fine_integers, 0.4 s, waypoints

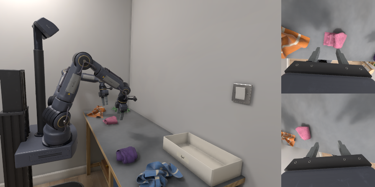R 463 -92 903, 1 41 -91, -3 -91 -41, 64. L 446 271 912, 7 -30 -95, 20 -93 31, 55. Base. Camera 87 -1167 1231, 44 89 -14, 90 -44 4
46276,-9150,90275,-27178,422,-88,6369,44576,27117,91171,28148,2980,534,5464,0,0,0

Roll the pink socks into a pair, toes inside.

46630,6744,87021,-27884,-64,11,6369,44574,27184,91138,28149,2980,531,5464,-12,-17,0
